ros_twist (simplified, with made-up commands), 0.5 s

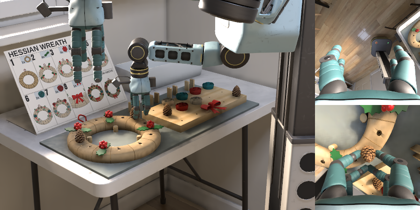R 324 -337 67, 0 -1 -100, 13 -99 1, 26, tips 19 -20 130, 19 22 131, -19 6 126, -19 -4 126. L 428 306 442, 0 0 -100, 0 -100 0, 112, tips 19 66 131, 19 -66 131, -19 -66 131, -19 66 131. Base. Camera 341 1298 754, -4 -93 -37, -100 5 -1

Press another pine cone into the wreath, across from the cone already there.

right_twist: {linear: {x: -0.001, y: 0.000, z: -0.021}, angular: {x: 0.00, y: 0.00, z: 0.00}}
right_gripper: {position: 0.010}
right_thumb: {thumb_x: -0.002, thumb_y: 0.005, thumb_z: -0.004}
right_index: {index_x: 0.000, index_y: -0.002, index_z: -0.002}
right_middle: {middle_x: 0.000, middle_y: -0.005, middle_z: -0.004}
right_ring: {ring_x: 0.000, ring_y: 0.003, ring_z: -0.004}
left_twist: {linear: {x: -0.001, y: 0.002, z: 0.000}, angular: {x: 0.00, y: 0.00, z: 0.00}}
left_gripper: {position: 0.112}
left_thumb: {thumb_x: 0.000, thumb_y: 0.000, thumb_z: 0.000}
left_index: {index_x: 0.000, index_y: 0.000, index_z: 0.000}
left_middle: {middle_x: 0.000, middle_y: 0.000, middle_z: 0.000}
left_ring: {ring_x: 0.000, ring_y: 0.000, ring_z: 0.000}
cmd_vel: {linear: {x: 0.000, y: 0.000}, angular: {z: 0.000}}
